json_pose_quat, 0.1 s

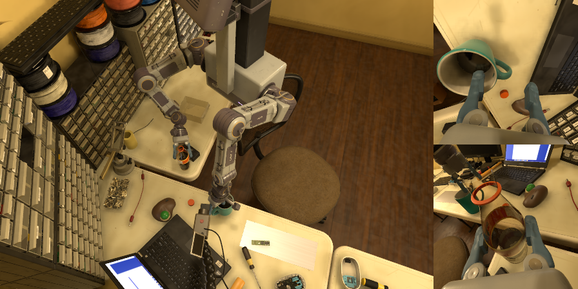R 343 -48 133, 57 73 -37, 79 -62 0, 58. L 407 231 112, 21 0 -98, 97 -8 21, 65. Base. Camera 683 548 1282, -36 -39 -85, -70 71 -2
{"right": {"position": [0.343, -0.048, 0.133], "rotation": [0.243, -0.745, -0.363, -0.504], "gripper": 0.058}, "left": {"position": [0.407, 0.231, 0.112], "rotation": [0.072, 0.731, 0.674, 0.077], "gripper": 0.065}, "base": [0.000, 0.000, 0.000]}

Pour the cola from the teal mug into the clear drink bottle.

{"right": {"gripper": 0.052}, "left": {"position": [0.409, 0.231, 0.080], "rotation": [0.025, 0.734, 0.678, 0.025]}}
